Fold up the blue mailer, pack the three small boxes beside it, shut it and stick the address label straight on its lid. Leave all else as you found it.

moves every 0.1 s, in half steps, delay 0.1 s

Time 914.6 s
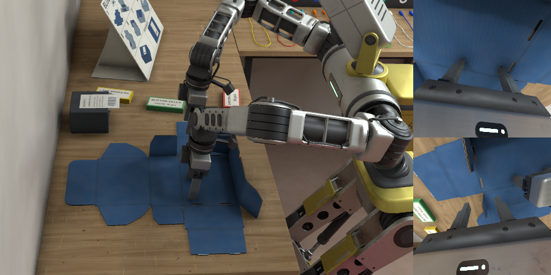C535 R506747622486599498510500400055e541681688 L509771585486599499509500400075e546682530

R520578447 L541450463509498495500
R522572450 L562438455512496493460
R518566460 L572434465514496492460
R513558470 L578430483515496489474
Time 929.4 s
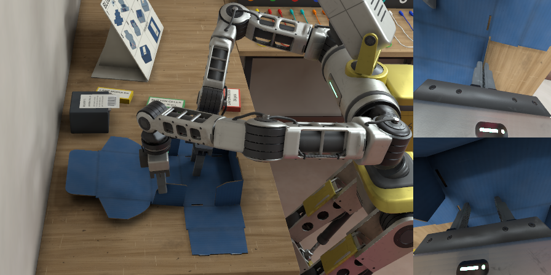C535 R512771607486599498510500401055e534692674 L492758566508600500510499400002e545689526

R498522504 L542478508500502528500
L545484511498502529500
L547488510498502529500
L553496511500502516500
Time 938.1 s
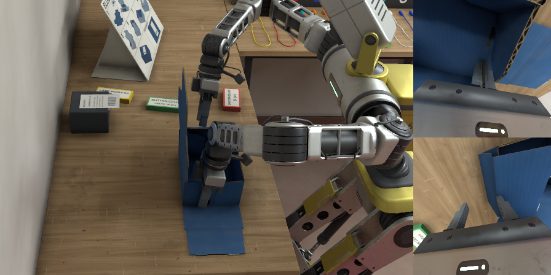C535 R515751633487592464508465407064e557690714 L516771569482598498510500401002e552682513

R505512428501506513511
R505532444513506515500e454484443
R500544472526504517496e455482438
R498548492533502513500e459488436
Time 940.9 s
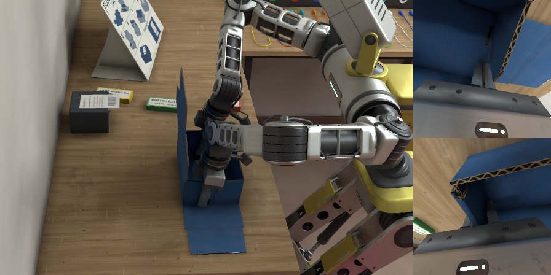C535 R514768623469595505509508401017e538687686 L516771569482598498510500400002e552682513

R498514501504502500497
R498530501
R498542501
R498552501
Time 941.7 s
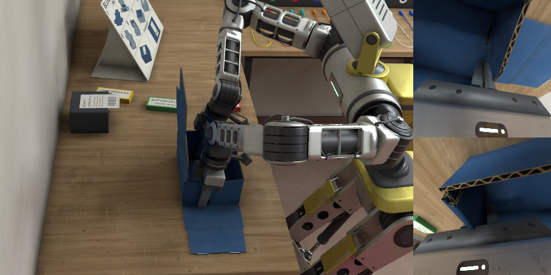C535 R514770624470595508508511401017e537688684 L516771569482598498510500400002e552682513

R495514499
hold
hold
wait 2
R491502496505498504506
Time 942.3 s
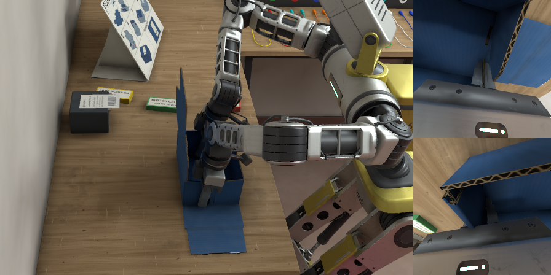C535 R514770624470595509508512401018e537687684 L516771569482598498510500400002e552682513

R488490495505496504500
R488490495503496505500e499486487
R491496496
R494510497
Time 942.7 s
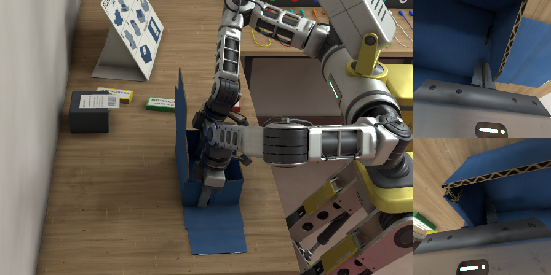C535 R512768624470595509510512401017e537686684 L516771569482598499510501401002e553682512

R496520498
R496528498
R497536499
R497548499
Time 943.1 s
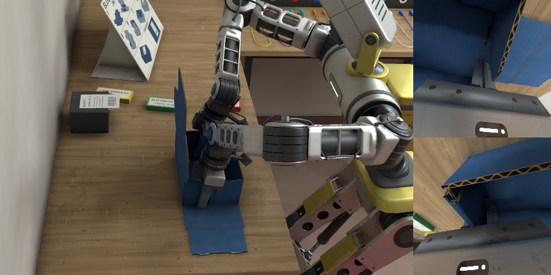C535 R512769624469595507510511401017e537686684 L516771569482598498510500401002e552682513

R499556498
R497556499
R495504499500500500500 L496504500500500500500
hold
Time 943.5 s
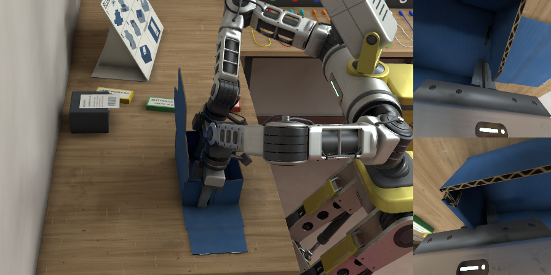C535 R512770623471596506510510401017e537687684 L516771569482598498510500401002e552682513

hold
R500508500504500502509
hold
R500508500
hold
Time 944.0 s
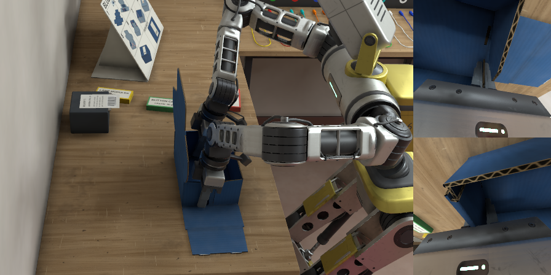C535 R512769623471596506511509401016e538687685 L516771569482598498511500401002e552682513

L498504501
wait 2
R498496504507498508512 L498512501
R500486504511496512500 L498518501
R519488505509496508500 L500520500
R542496508 L499520498
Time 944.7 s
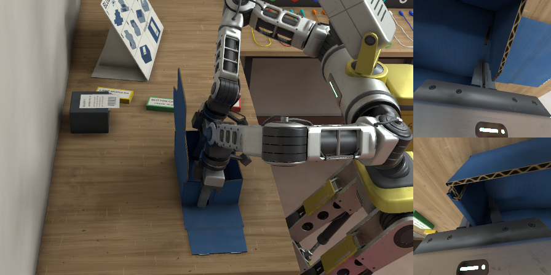C535 R512768624467594509512514402028e538685684 L516771569482598498511500401002e552682513

R553500509
R551502508
R530508504
R508516502
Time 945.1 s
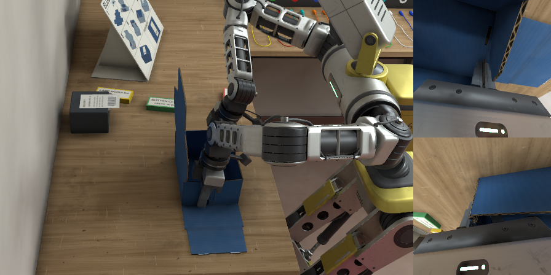C535 R522767625466593510513515402028e538684685 L516771569482598498511500401002e552682513

R493516500
R484510500
R483504498
R486502499
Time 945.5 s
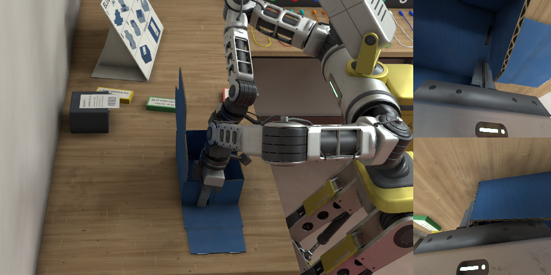C535 R522769625467594510513515402028e538685684 L516771569482598498510500401002e552682513

R477498497
R462492494
R449494492
R445500492
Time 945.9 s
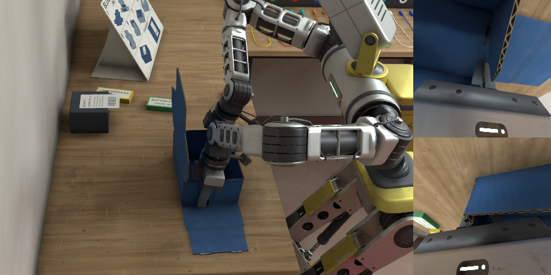C535 R518768625466594510513515402028e538685684 L516771569481598498510500401002e552682513

R463502496
hold
hold
hold
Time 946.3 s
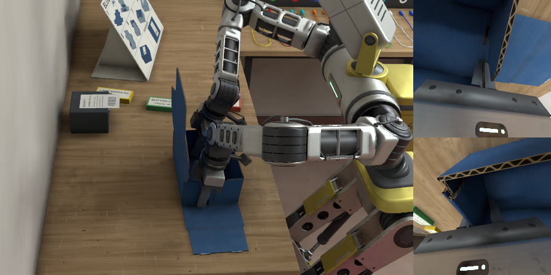C535 R510767624466594510513515402028e537686683 L516771569481598498510500401002e552682513

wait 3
R527502503496500500495e505494513
R556502505490498499491e510494522
R567504508489498497500
R560504507490498499500
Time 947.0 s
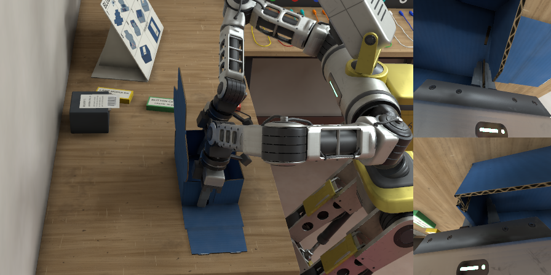C535 R516767624466594507513512402019e538685686 L516771569481598498510500401002e552682513

R537502504495500499500
R513502502501500497506
R499510503509500500500
R496518505517500502500
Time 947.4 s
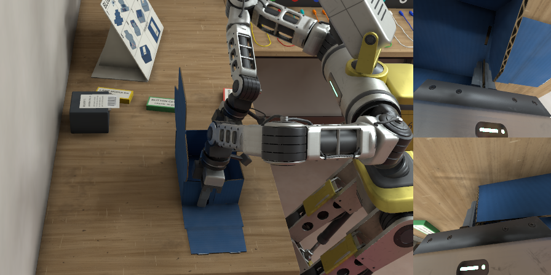C535 R525768625467594502514507401025e540685689 L516771569481598498510500401002e552682513

R490514503513500502500
R484514500
R479514500
R475512501
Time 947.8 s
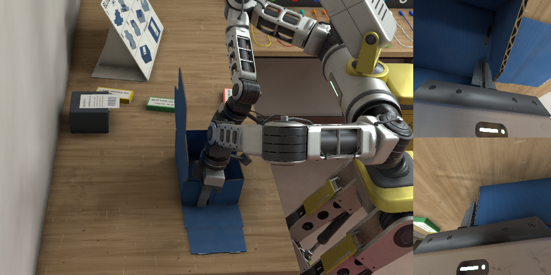C535 R524769626467594507516512402025e539686686 L516771569481598498510500401002e552682513

hold
R489512501507504500490
R489512497493504500500
R480508493483504498503
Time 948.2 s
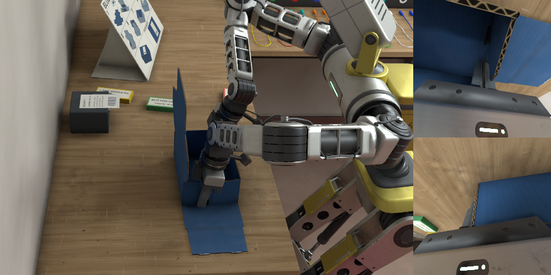C535 R522769625467594506516511402017e539686687 L516771569481598498511500401002e552682513

R465508495495504499500
R452506497511502503505
R444508500520502502500 L500520500501502497500
R447510500520502502500
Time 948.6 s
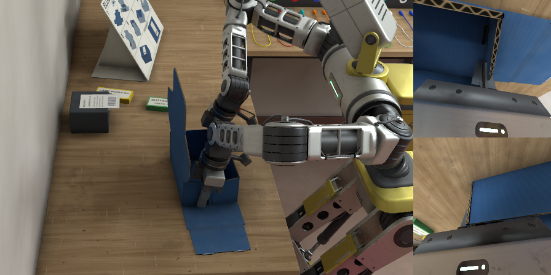C535 R517768624467594501515506401025e539687689 L516771569481598498511500401003e552682513

R465508495513500502500
R482508492
hold
hold
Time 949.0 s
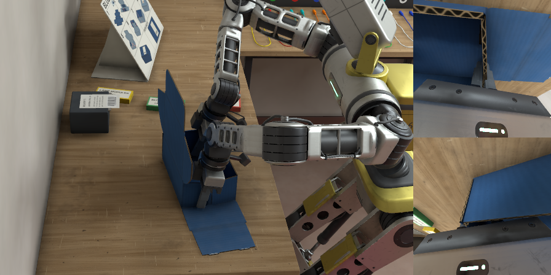C535 R510769625467594509515515402027e537686684 L515771568481598497513499401003e552682513

hold
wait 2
R492506493501486502506
R488504495501474502500
R484506500503482501500
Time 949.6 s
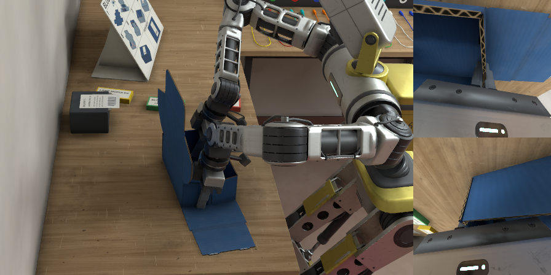C535 R510768624465594506522514403033e538686685 L515771568481598497513499401003e552682513

R481506499502494499500
R478506499
R480506498
R486506496
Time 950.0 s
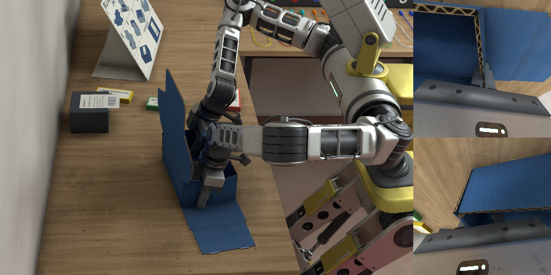C535 R507768624465594505527515405033e538686685 L515771568481598497512500401003e552682513

hold
hold
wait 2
R498506504500500500483
R498508508
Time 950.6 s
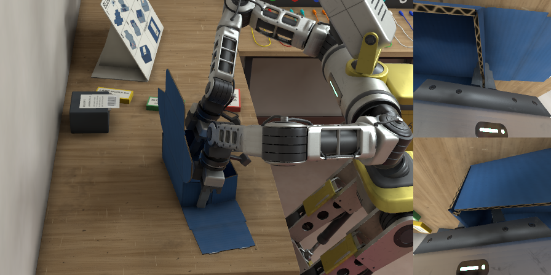C535 R506768623465594505527515405033e538686684 L515771568481598497512500401002e552682513

hold
R502510499
R513510499501506502500e498498492
R527510499503512501497e496494484
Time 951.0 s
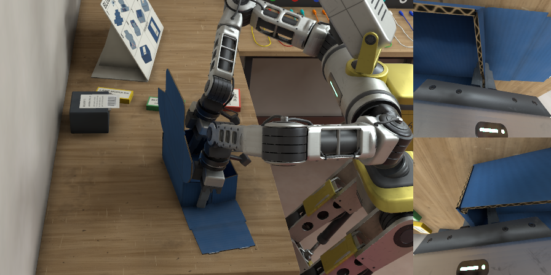C535 R506768624466594504526514405018e538686686 L515771568481598497512500401002e552682513

R532510496503516501500
R534508495504516502500
R534508492504516502500
R532508491505516501500
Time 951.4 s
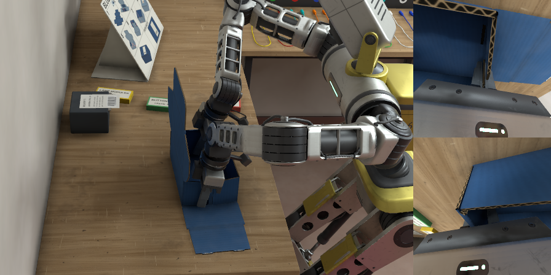C535 R512768625466594508516514402018e538685685 L516771569482598498509500400002e552682513

R521508493
R508508493503504501500
hold
hold
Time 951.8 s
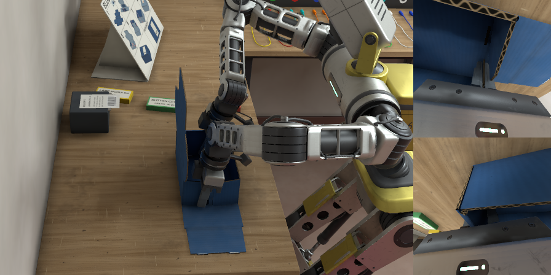C535 R516768625467594510511514402018e538685684 L516771569482598498509500400002e552682513

hold
R502508496 L499520498
R503512501 L498520501
R503524501
R503536501
R503550501
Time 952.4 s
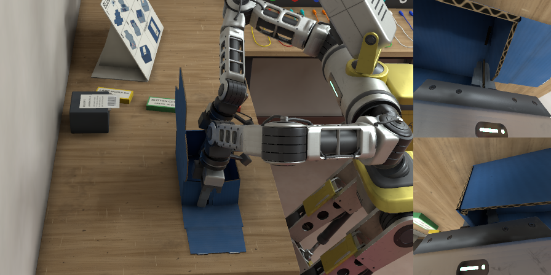C535 R516769625467594509511514401018e538686684 L516771569482598498510500400002e552682513

R503558501505500501506
R496504500500500500500 L496504500
R496504500500500500500
L497504499
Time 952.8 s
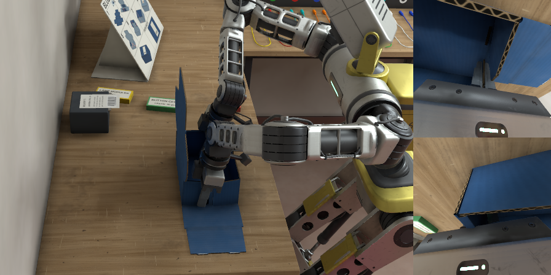C535 R516770625471595509509512401018e538686685 L516771569482598498510500401002e552682513

hold
hold
hold
hold
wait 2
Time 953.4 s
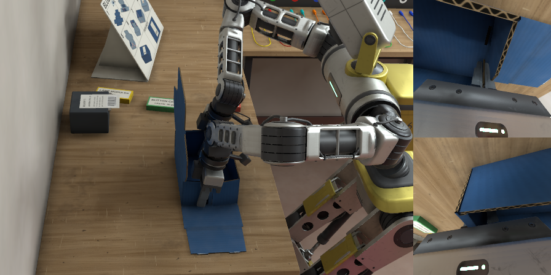C535 R515770624470595508510511401017e538686685 L515771569482598498510500401002e552682513

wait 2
R499514498506498506500 L498502501500500500518
R498518497508494507500
R499520498
L499494498
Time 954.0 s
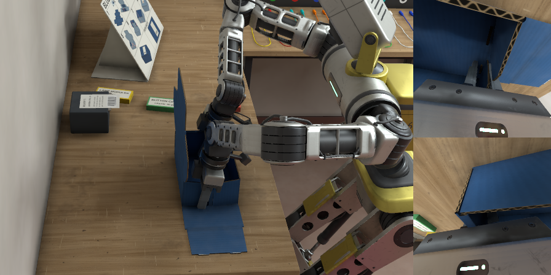C535 R515770624469595508512513401018e538686684 L516771570482598498510500401020e552682513

L508456498499500503500
L518416499500500507500
L521410488500498507500
L522428469498498501490e542460465
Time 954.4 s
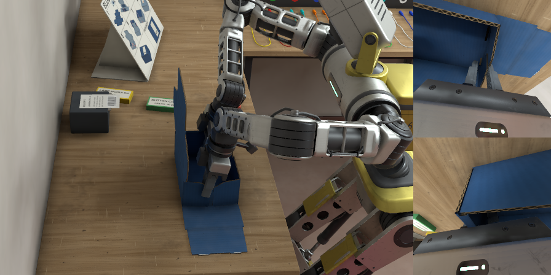C535 R515770624469595508512513402018e537686684 L518758569478598498510500401020e555677511

L520470438500500493500e546486448
L516510410502500487490e551516432
L511538399503500485500e549534433
L508550401503500485500e544548440
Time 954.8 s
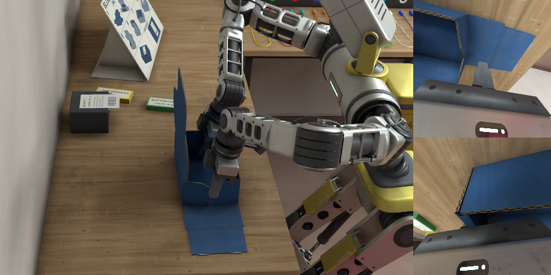C535 R515770624469595508512513402018e537686684 L523754554483599499511500401000e566674499

L506554402501500486500e541558447
L506556402500500484500e541562451
L507554404500500484500e536556463
L507550411499500487500
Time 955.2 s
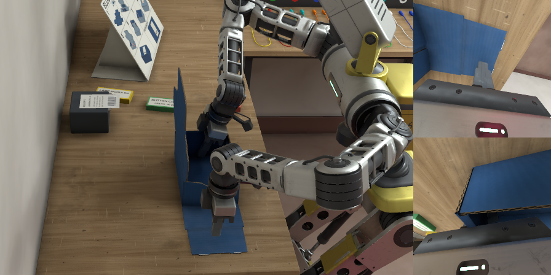C535 R515770624468595508512513402018e537686684 L525766532495600500511501401000e575686487

L503532445500500493500
hold
hold
L498500501
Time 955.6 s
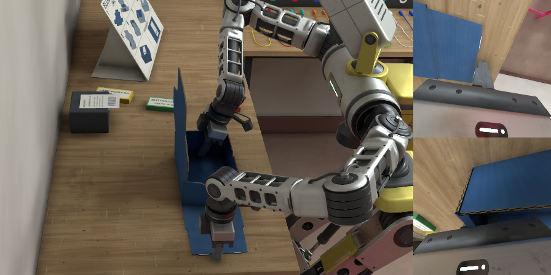C535 R515770624468594508512513402018e537686684 L525771523500600501511501401000e580691483

hold
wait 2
L502508499500498500500
L503512501
L500510509
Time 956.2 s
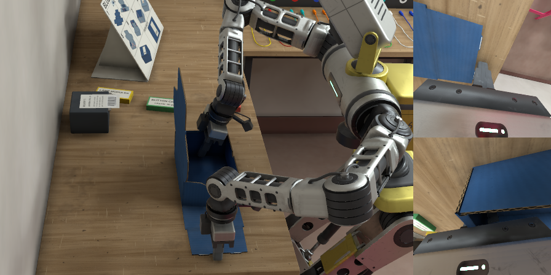C535 R515770624468594508512513402018e537686684 L526772523500600500512500401000e580691483

L499504519
L498504517
hold
R499520498 L498504508502500499500
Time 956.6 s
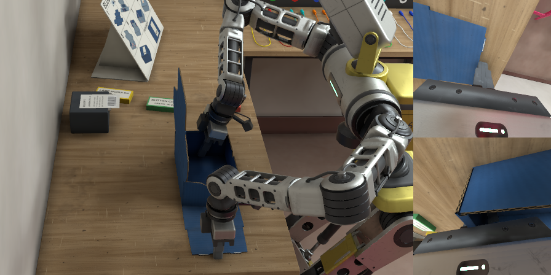C535 R515770624468594508512513402018e537686684 L526772524500600499512499401000e579691484

hold
L498502508
L498490508
L499476510
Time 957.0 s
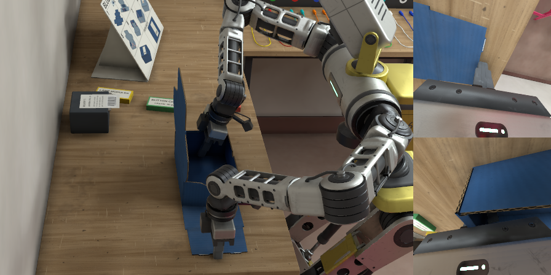C535 R515770624468594508512513402018e537686684 L526772524500600499512499401000e579691484

L496464514
L498460520
L496462525
L495466528
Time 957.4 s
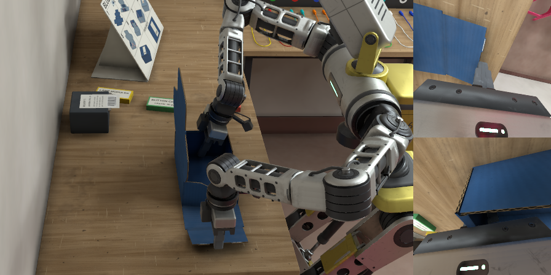C535 R515770624468594508512513402018e537686684 L526764526500600499512498401000e579689484

L494468533
L495478531e488482511
L500508496
L505544460
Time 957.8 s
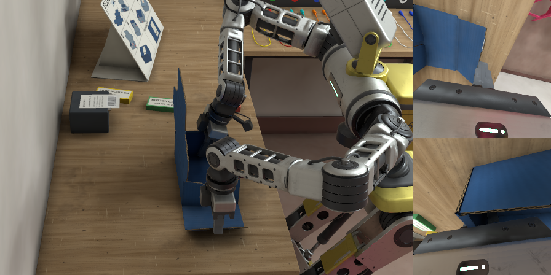C535 R515770624468594508512513402018e537686684 L525758530500600499512499401000e578685485

L505568456
L502572476
L499544498
L496508516
